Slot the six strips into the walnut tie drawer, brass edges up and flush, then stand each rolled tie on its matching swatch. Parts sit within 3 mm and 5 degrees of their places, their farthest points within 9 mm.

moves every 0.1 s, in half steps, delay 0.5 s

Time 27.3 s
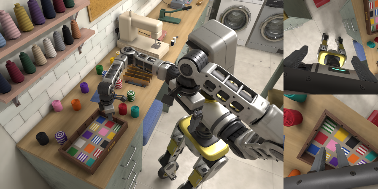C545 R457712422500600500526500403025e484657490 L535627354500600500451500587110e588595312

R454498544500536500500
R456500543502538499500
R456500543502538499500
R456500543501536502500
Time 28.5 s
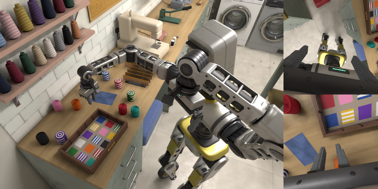C545 R428712451501600500444500417025e486657493 L534627354500600500451500587110e588596312

R523502547500536500500
R530504549500538500500
R536504549500538500500
R540504547500536500500
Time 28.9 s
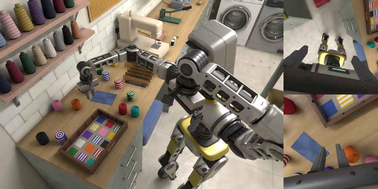C545 R427713461500600500423500436025e490658497 L534627354500600500451500587110e588596312

R540502547500536500500
R540502547502538499500
R540504547502538499500
R540504547500536500500
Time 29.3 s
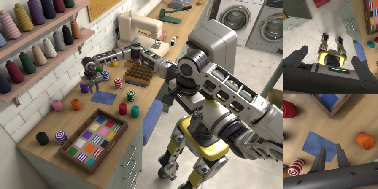C545 R432713471500600500408500460025e498658505 L534627354500600500451500587110e588596312

R541504549500536500500
R541504549500536500500e548510523 Le498500501
R538504548500538500500e547512520
R538504548500538500500e548510517
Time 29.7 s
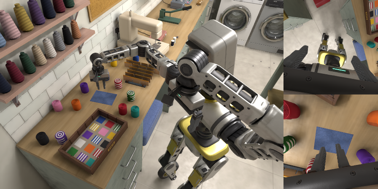C545 R442714483500600500400500491025e508659512 L534627354500600500451500587110e588596312

R541502549500536500500
R540502547500536500500
R540504547499538498500
R540504547499536498500
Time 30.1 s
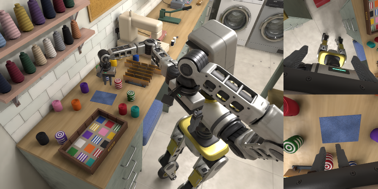C545 R451715494500600500402500519025e519661517 L534627354500600500451500587110e588596312

R541504549500536500500
R541504549500538500500e544506506
R540502547500538500500e544508504
R538502548502536499500e543510502
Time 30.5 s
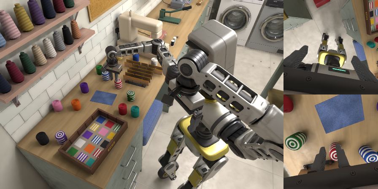C545 R460716504500600500411500546025e530662520 L535627354500600500451500587110e588596312

R539504550502536499500
R541506549500536500500
R540504547500536500500
R540502547500538500500
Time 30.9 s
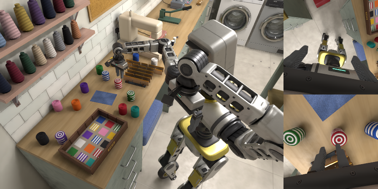C545 R469716515500600499428500569025e541663521 L534627354500600500451500587110e588596312

R540502547500538500500
R540504547500536500500e528508496
R539504550500536500500
R541504549500538500500
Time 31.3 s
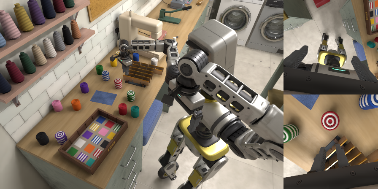C545 R478717526500600500450500586025e550663521 L535627354500600500451500587110e588595312

R537504544502534499500
R522502526502520499500
R508500510
hold
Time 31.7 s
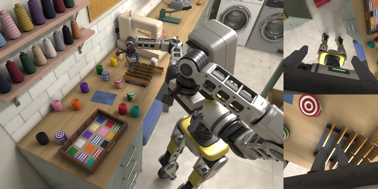C545 R485718535500600500472500596025e557664520 L535627354500600500451500587110e588595312

R500500500500500500500
R503500501500504500500
R515502520500516500500
R531502540500528500500e512506498
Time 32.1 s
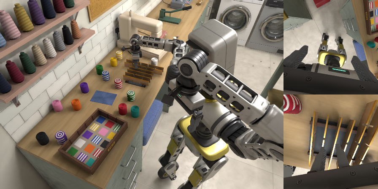C545 R492718542500600500492500600025e560664520 L535627354500600500451500587110e588595312

R540504547500536500500e518506496
R540504547500538500500e514504497
R534502543500532500500e513504495
R529504534500526500500
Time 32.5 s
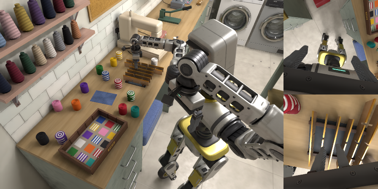C545 R493718544500600500498500600025e561663520 L534627354500600500451500587110e588595312

R521514522500518500500
R511522513500510500500
R502514506502504499500
hold
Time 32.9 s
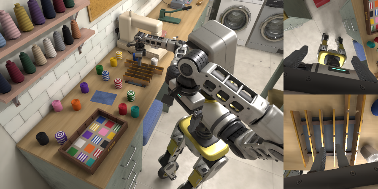C545 R500719553500600500521500598025e564665519 L535627354500600500451500587110e588596312

R500500500500500500500
hold
R500502500
R499510504
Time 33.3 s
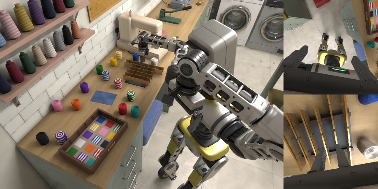C545 R504722558500600500533500595025e565666519 L535627354500600500451500587110e588596312

R502520512
R502532518500502500500
R502542518
R502546512
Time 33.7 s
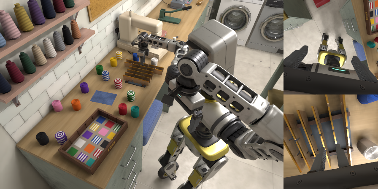C545 R504722558500600500533500594025e565666519 L534627354500600500451500587110e588596312

R501544504e495524498
R498536501
R500524500
R500512500
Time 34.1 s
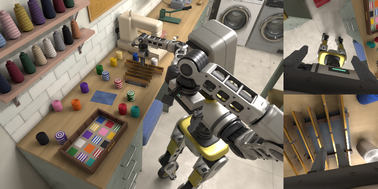C545 R505729561500600500534500594025e563668519 L534627354500600500451500587110e588596312

hold
hold
R500500500
R500500500500500500475
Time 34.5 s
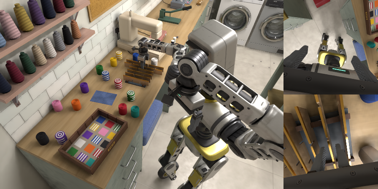C545 R505737562500600500534500594025e561672519 L534627354500600500451500587110e588595312

hold
hold
hold
hold
hold
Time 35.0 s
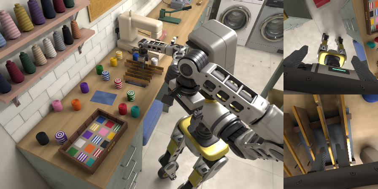C545 R505737562500600500534500594007e561672519 L534627354500600500451500587110e588595312

R500484500
R500464500
R497444497
R486434490500498500500
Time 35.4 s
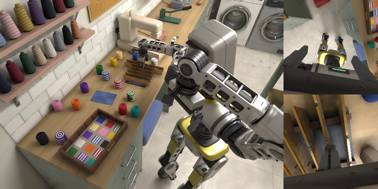C545 R505737562500600500534500594002e561672519 L534627354500600500451500587110e588595312

R457448468500490500500e485484505
R428472447500482500500e467498507
R415490439500480500500e454502508
R412496436500480500500e448496508
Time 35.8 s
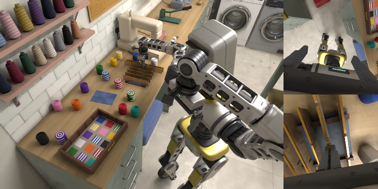C545 R504728561500600500534500594002e562668519 L535627354500600500451500587110e588595312

R412496436500478500500e439494507
R412496436498478501500e436496504
R412496436498480501500e428498500
R412498436500480500500e428496495
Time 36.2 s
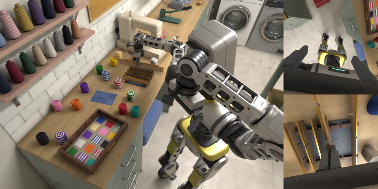C545 R489723550500600500522500598002e556666520 L534627354500600500451500587110e588596312

R412496436500478500500e421490492
R412496436500478500500e419492486
R412496436501480502500
R412496436501480502500
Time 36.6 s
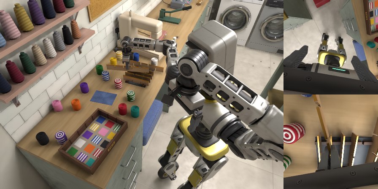C545 R472722538500600500507500600002e542665521 L534627354500600500451500587110e588596312

R414496435500478500500
R416496430500478500500
R422496423501478502500
R432496416501476502500
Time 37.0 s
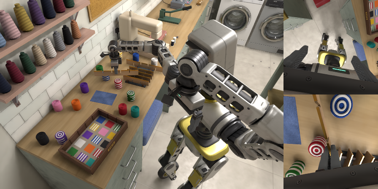C545 R452721523500600500491500600002e524663518 L534627354500600500451500587110e588596312

R446496407500476500500
R460498399500476500500
R478498395498474501500
R495498394498474501500
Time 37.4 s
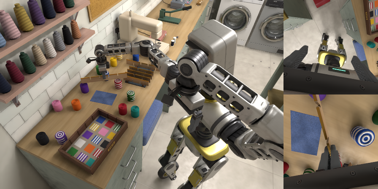C545 R434721508500600500475500597002e505660510 L534627354500600500451500587110e588596312

R511498392500478500500
R520498393500478500500e485492482
R527500395500478500500e485490482
R529500395500480500500e479494478
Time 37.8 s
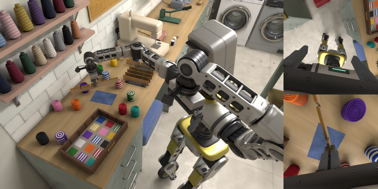C545 R424720483500600500455500589002e495658502 L534627354500600500451500587110e588596312

R529500396500480500500e475494471
R531498394497478499500
R531498394498478501500
R529500395500480500500
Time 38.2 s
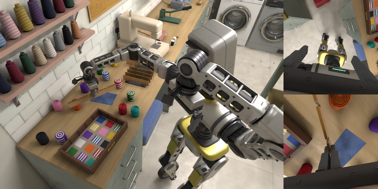C545 R429720460500600501440499580002e491657498 L534627354500600500451500587110e588595312

R529500395500480500500
R529500396500480500500
R529500396500480500500e469488437
R529500396499480498500
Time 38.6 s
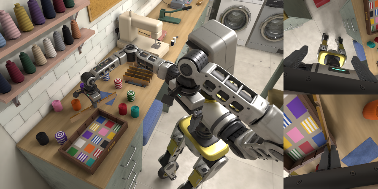C545 R435720440500600500430500571002e485656491 L534627354500600500451500587110e588596312

R527498408499482498500
R522502422498484501500
R514512450498488501500
R506520475
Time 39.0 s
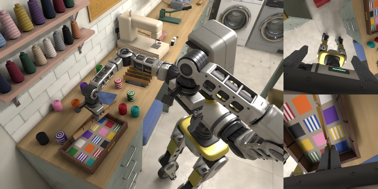C545 R442720414500600501418499558002e477654478 L534627354500600500451500587110e588596312

R501514491
hold
hold
hold
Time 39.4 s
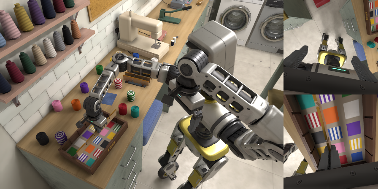C545 R446722399500600500413500549002e473654466 L535627354500600500451500587110e588596312

hold
R500504500
R500508500
R501510497
R501510497
R499512498
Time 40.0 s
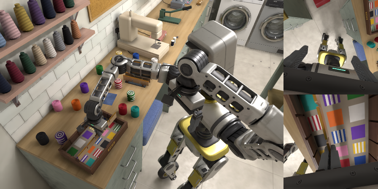C545 R446723399500600500413500549002e473655464 L534627354500600500451500587110e588596312

R500512500
R500512500
R500514500
R500516500
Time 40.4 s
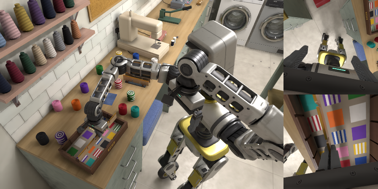C545 R446725398500600500413500549002e472656464 L534627354500600500451500587110e588596312

R500520500
R500522500
R501524502
R500524500
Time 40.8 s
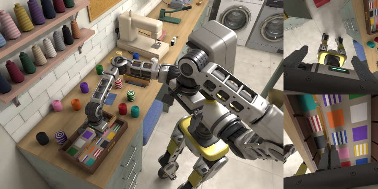C545 R446726398499600498413500549002e473657465 L535627354500600500451500587110e588596312

R500514500
R500510500
R500512500
R500514500
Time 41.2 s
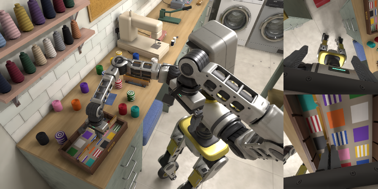C545 R446729398500600499413500549002e472658464 L535627354500600500451500587110e588596312

R500514500
R500512500
R500512500
R500512500
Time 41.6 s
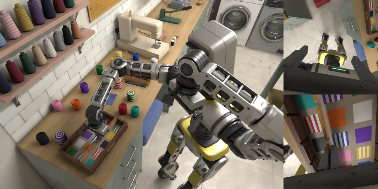C545 R446732398500600500413500549002e472659463 L535627354500600500451500587110e588596312

R500512500
R500514500
R500514500
R500512500
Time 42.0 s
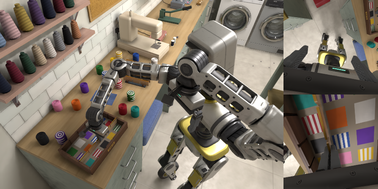C545 R446735398500600500413500549002e472660463 L535627354500600500451500587110e588596312

hold
hold
R500506500498500501523
R500502500
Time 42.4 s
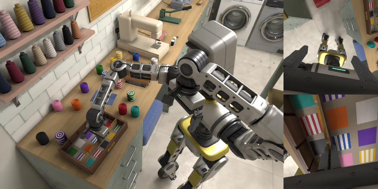C545 R446736398500600501413500549002e472661462 L535627354500600500451500587110e588596312

R498500501
hold
R500496500
hold
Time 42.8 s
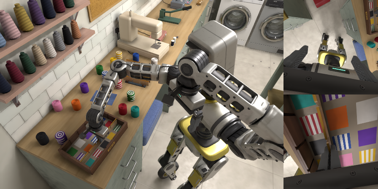C545 R446736398500600501413500549020e472661462 L535627354500600500451500587110e588596312

hold
hold
hold
Re501518504
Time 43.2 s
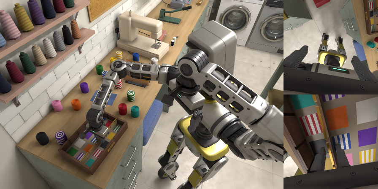C545 R446736398500600500413500549025e472661462 L535627354500600500451500587110e588596312

Re505536507 Le502496499
Re505538507
Re506538504
Re506538504
Re507538502
Re506532500
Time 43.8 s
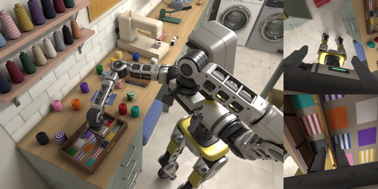C545 R446736398500600500413500549025e472665463 L535627354500600500451500587110e588596312

hold
hold
hold
R500484500
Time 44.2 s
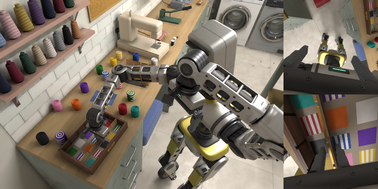C545 R446736398500600500413500549025e474673464 L534627354500600500451500587110e588596312

R501466502
R503448514500504500500
R507436532500510500500
R514438559500516500500
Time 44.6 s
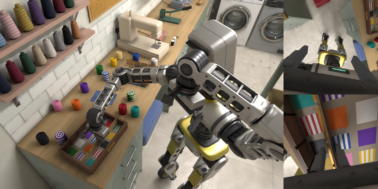C545 R446736398500600500413500549025e474675464 L534627354500600500451500587110e588595312

R520448582500522500500
R522452594500526500500
R521452596500528500500
R520452595502528499500
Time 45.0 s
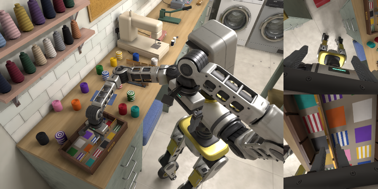C545 R447728400500600500414500551025e474671468 L534627354500600500451500587110e588595312

R522452594501528497500
R522452594499528498500
R522452594500526500500
R522454594502526499500
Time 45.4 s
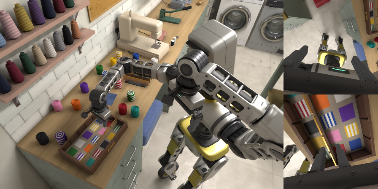C545 R451716418499600500424500565025e482665486 L534627354500600500451500587110e588595312

R523458596501528497500
R524468600500528500500
R527476601500530500500
R529486602500530500500
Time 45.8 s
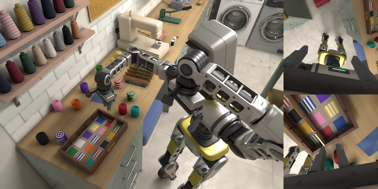C545 R456705439500600500439500580025e495660502 L534627354500600500451500587110e588595312

R528496603502530499500e587494537
R529508602501530497500
R531516601499528498500
R533526599500528500500
